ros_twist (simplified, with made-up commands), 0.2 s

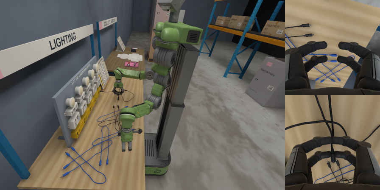R 423 -204 848, 1 2 -100, -100 1 -1, 0, tips 19 -7 130, 18 5 130, -18 11 129, -18 -11 129. L 271 489 919, 0 -1 -100, -18 98 -1, 22, tips 18 19 130, 18 -19 131, -18 -19 131, -18 19 131. Base. Camera 239 1014 1636, -5 -84 -54, -100 0 10

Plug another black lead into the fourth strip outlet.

right_twist: {linear: {x: 0.020, y: 0.075, z: 0.051}, angular: {x: 0.10, y: 0.01, z: -1.20}}
right_gripper: {position: 0.000}
right_thumb: {thumb_x: 0.000, thumb_y: 0.000, thumb_z: 0.000}
right_index: {index_x: 0.000, index_y: 0.000, index_z: 0.000}
right_middle: {middle_x: 0.000, middle_y: 0.000, middle_z: 0.000}
right_ring: {ring_x: 0.000, ring_y: 0.000, ring_z: 0.000}
left_twist: {linear: {x: 0.000, y: 0.000, z: 0.000}, angular: {x: 0.00, y: 0.00, z: 0.00}}
left_gripper: {position: 0.022}
left_thumb: {thumb_x: 0.000, thumb_y: 0.000, thumb_z: 0.000}
left_index: {index_x: 0.000, index_y: 0.000, index_z: 0.000}
left_middle: {middle_x: 0.000, middle_y: 0.000, middle_z: 0.000}
left_ring: {ring_x: 0.000, ring_y: 0.000, ring_z: 0.000}
cmd_vel: {linear: {x: 0.000, y: 0.000}, angular: {z: 0.00}}
